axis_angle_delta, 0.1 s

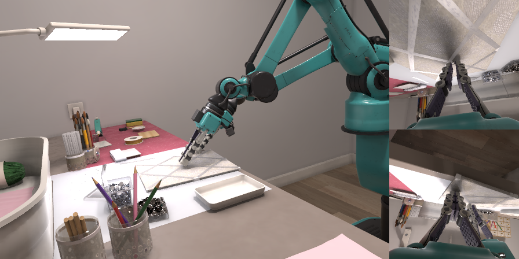R 296 704 28, -8 76 -64, -99 -11 0, 0. L 200 793 35, 11 62 -78, -99 17 0, 9. Camera -610 1096 322, 90 -38 -22, -41 -90 -11

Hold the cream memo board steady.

right position: 0.0 0.0 -0.2; rotation: -0.99 0.09 0.15 0.2
left position: 0.0 0.0 0.0; gripper: 0.9
